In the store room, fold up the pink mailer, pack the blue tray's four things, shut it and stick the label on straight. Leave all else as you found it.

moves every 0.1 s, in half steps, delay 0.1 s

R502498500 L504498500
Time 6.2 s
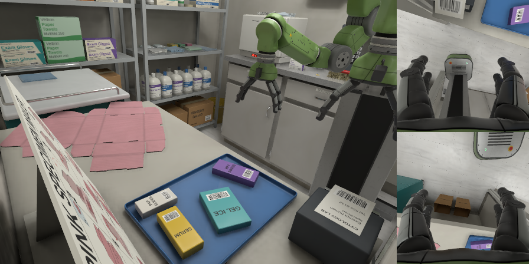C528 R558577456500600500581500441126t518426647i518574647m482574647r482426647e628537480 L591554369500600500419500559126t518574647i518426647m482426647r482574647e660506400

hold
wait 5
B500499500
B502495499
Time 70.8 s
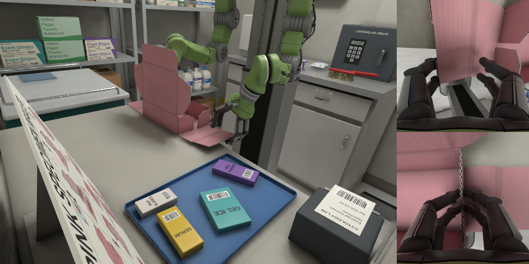C528 R462594483474592470433505574000t519493645i518506644m482507645r482495645e525550562 L526594431462591515438463569062t518538646i518460647m482462646r482538646e588549488

L482450498496490504500t500495500i500507500m500507500r500493500
L480446498495480509500t500491499i500514498m500513498r500487498
R502500502 L478444500493472513500t500485497i500523495m500522495r500478495
L476446502492466517500t500501501i500501501m500499501r500502501
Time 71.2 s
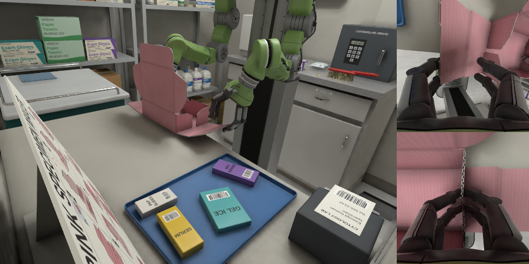C528 R462594483474592470433505574000t519494645i518506644m482507645r482495645e525550562 L522584431458590509433462564048t518532646i518468646m482470645r482529645e588548487

Re500498500 L477450506492466519500i500494502m500492503e521514528
Ri500467479r500532479 L475454509494466521500t500505502r500510503
L471458513494466521500t500501500m500493501r500504500
L471464515494468523500i500501500m500501500r500498500
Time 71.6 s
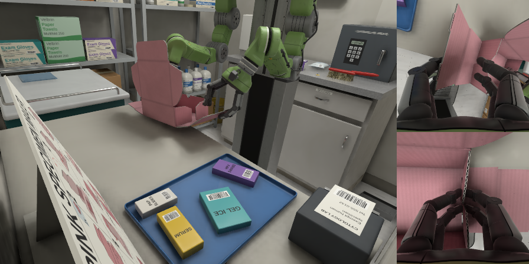C528 R462594483474592470433505574000t519494645i518506645m482507645r482495645e525550562 L516573431446584493425455548050t518533647i518467647m482465647r482532647e592550492

L475472515496474519500t500499500r500499500
L479476512497480514500m500506499
L483484514499484512500m500507499r500501500
L483484514499484514500i500501500m500502499r500499500
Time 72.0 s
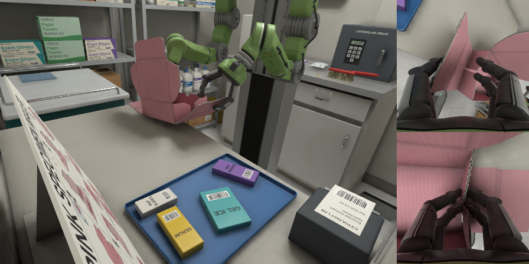C528 R462594483474592469433506574000t519494645i518506645m482508646r482495645e525550562 L511567433439577480423448536048t518532647i518468647m482463647r482531647e596554495

L478484518498480518500t500495499i500508499m500507499r500492499
Ri500466478m500466478r500531480 L470484523496476524500t500489497i500516496m500515497r500484496
L469488527497472528500t500482495i500526492m500528493r500474492
L467490528499474530500t500484495i500523491m500527492r500477491
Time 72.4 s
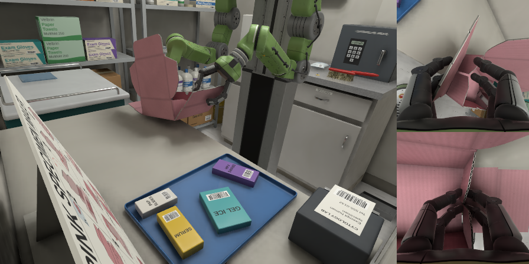C528 R462594483474592469433506574000t520494645i518506645m482508646r482495645e525550562 L505564436433567469426438526030t518524645i518478645m482469646r482521645e602554498

L467496528501478528500t500506503i500491503m500499502r500510503
L468500525500482524500t500510504i500483506m500494504r500518506
Rt498523487i501466477 L470512521502488516500t500511503m500493504
L473524515t500505501
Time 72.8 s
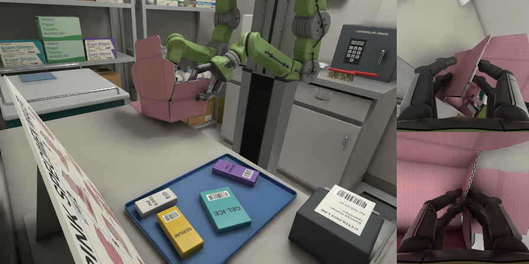C528 R462594483473591470433505574000t520494645i518506645m482508646r482495645e525550562 L499563441428555458435426516033t518526647i518478646m482470647r482522645e610553497

R502500500500498500500 L484532502t500501501m500503501
L491532493t500498500m500507500
L498532484498502498500t500497499m500510499
R506500497 L504528481491504495500t500499499i500498500r500502500
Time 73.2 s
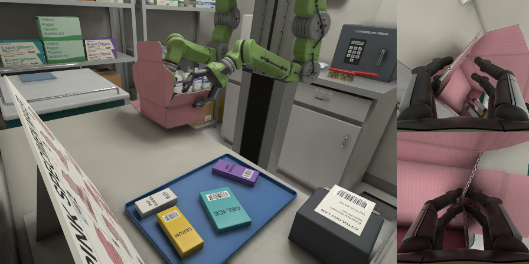C528 R462594483473592470433505574000t520494646i518507645m482508646r482495645e525550562 L496569441427554458435425515038t518528647i518474646m482465648r482526646e611553496

L508526481483510488500m500511498
L506524483474516483500m500509498
Ri501465476m501467478r501531480 L503528488466520477500m500508498
L499530492459522474500t500498500i500502500m500504499r500498500
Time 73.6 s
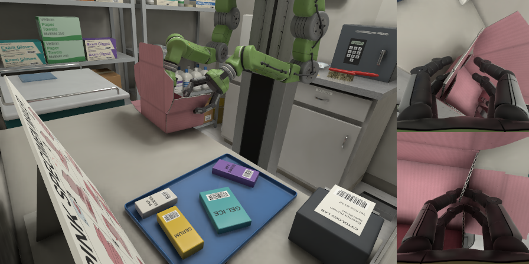C528 R462595483474592470433505574000t520494646i518506645m482507645r482495645e525550562 L497574437429555456430435531039t518527647i518472646m482473647r482528646e610553497

L494530501457524470500t500497499i500505499m500505499r500496499
Rt498523485i501466476m501467478r501531479 L490528505459524470500t500490497i500514496m500514496r500486496
Ri501466476m501467479r501532479 L493518507474516479500t500484495i500522492m500523492r500478493
Ri501466476m501468479r501532479 Li500519493
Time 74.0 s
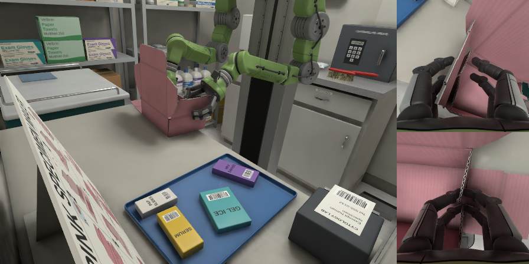C528 R462595483474592470433505574000t519494646i518506645m482507645r482494646e525550562 L496580437433556452428463558024t518521645i518481644m482480645r482520644e610554495

Ri501466476m501468479r501532479 Lt500507503i500490504m500490504r500509504
Ri501466476m501468479r501532479 Lt500513504m500483505
Ri501466476m501468479r501532479 Lt500514504m500481505
Ri501466477m501468479r501532479 Lt500505501m500488502
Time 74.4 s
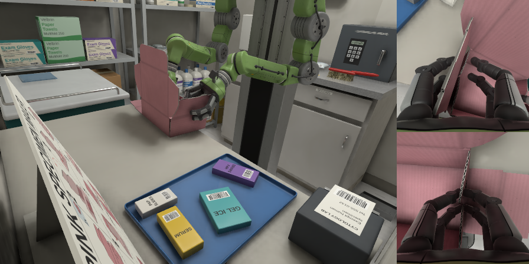C528 R462595483474592470433505574000t519493646i518506645m482507645r482494646e525550562 L496580437433556452428465560029t518524646i518479646m482475647r482521646e609554495

Ri501466477m501468479r501532479 Lt500499500i500497500m500497500
Ri501466477m501468479r501532479 Lt500496500i500499500m500505499r500497500
Ri501466477m501468479r501532479 Lt500494500i500501500m500507499r500494500
Ri501466477m501468479r501532479 Lt500494500i500501500m500506499
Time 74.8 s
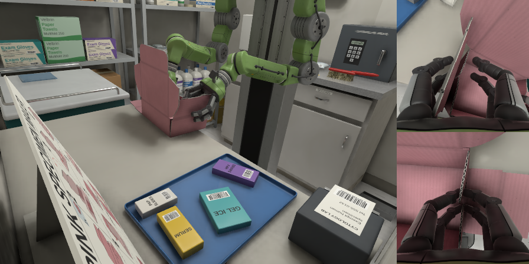C528 R462595483474592470433505574000t519493646i518506645m482507645r482494646e525550562 L496580437433556452428465559034t518524647i518475647m482472647r482523647e609554495

Ri501466477m501468479r501532479 Lt500494500m500506500r500494500
Ri501466476m501468479r502531479 Lt500494500m500501500r500494500
Ri501466476m502468479r502531479 Lt500494500r500494500
Ri501466476m502468479r502531479 Lt500494500r500494500
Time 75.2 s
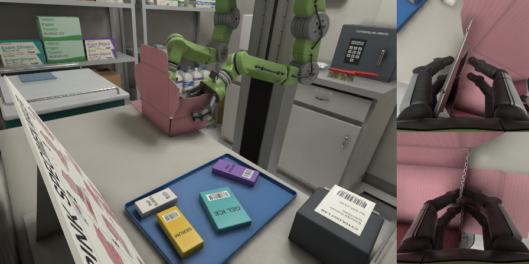C528 R462595483474592470433505574000t519493646i518506645m482507645r482494646e525550562 L496580437433557452427465559025t518517647i518476647m482474647r482516647e609554495

Rt498524485i501466477m502468480r502532480 Lt500494500r500494500
Ri501466477m502468480r502532480 Lt500494500r500494500
Ri501466477m502468480r502531480 Lt500494500r500494500
Rt499524485i501466477m502468480r502532479 Lt500494500r500494500
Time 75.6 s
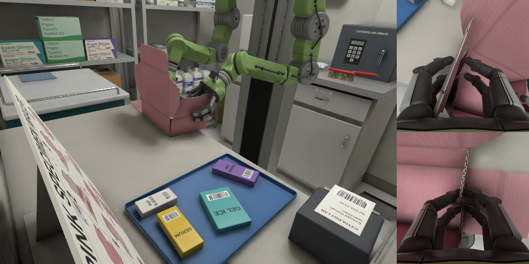C528 R462594483474592470433505574000t518493646i518506645m482507645r482494646e525550562 L496580437433556452428465559018t518509647i518476647m482474647r482509647e609554495

Ri501466477m502468480r502532479 Lt500497498i500506498m500507498r500495497
Ri501466477m502468480r502532479 Lt500491494i500518494m500519494r500485491
Ri501466477m502468480r502532479 Lt500484489i500529488m500531487r500475483
Ri501466477m502468480r502532479 Lt500480487i500531484m500535483r500473480
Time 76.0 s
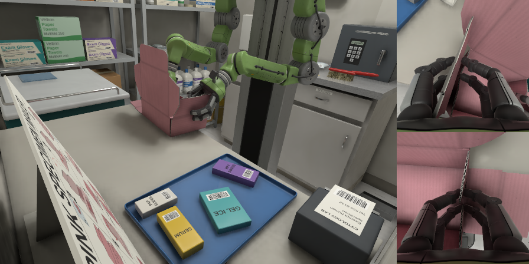C528 R462594483474592470433505574000t519493646i518506645m482507645r482494646e525550562 L496580437433557452428465559001t518503644i518486643m482479645r482498642e609554495

Ri501466476m502468480r502532479 Li500521489r500482487
Ri501466476m502468480r502532479 L500500502500500500500i500521490m500531485
Ri501466476m502468480r502532479 L507500505r500482488
Ri501466476m502468480r502532479 L511498511
Ri501466476m502468480r502532479 L516498515
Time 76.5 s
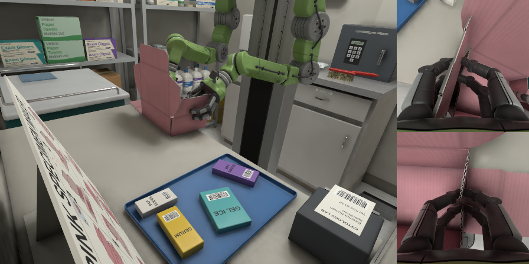C528 R462595483474592470433505574000t519493646i518506645m482507645r482494646e525550562 L497580437433556452428466560000t518502643i518488643m482481645r482495640e610554495

Ri501466476m502468480r502532479 L516500515
Ri501466476m502468480r502532479 L515500513
R502500500i501466476m502468480r502532479 L513498513t500483489r500481486
R502506500i501466477m502468480r502531480
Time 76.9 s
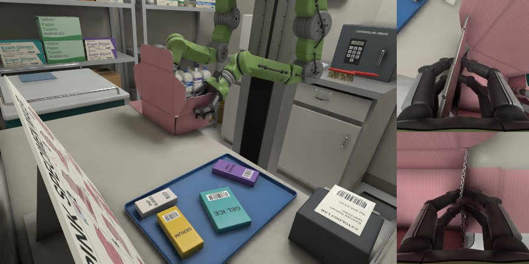C528 R462595483474592470433505574000t518493646i518506645m482507645r482494646e525550562 L500580440433556451428466560000t518501643i518488643m482482645r482495641e613553496

R500514500i501466477m502468480r502531480
R500520502i501466477m502468480r502531480 L500500502
R500524502i501466477m502468480r502531479 Lt500487492i500517492m500523490r500484489
R500530502i501466477m502468480r502531479 Lt500495498i500506498m500508498r500494497
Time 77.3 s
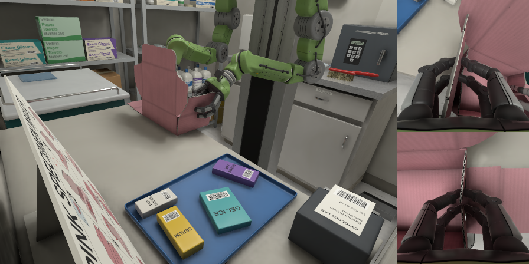C528 R462595483473591468432505574000t518493646i518506644m482507645r482494646e525550563 L500580441433556451428466560000t518501643i518488643m482482645r482496641e614552496

R500534502t500523486i500468480m500467479r500533478 L496498502500502500500t500501500i500499500m500499500r500501500
L489484507496504496500t500501500i500499500m500499500
R500534502 L481468512493506495500t500502500i500499500m500499500r500502500
L485456508495506494500t500502500i500499500m500499499r500502500
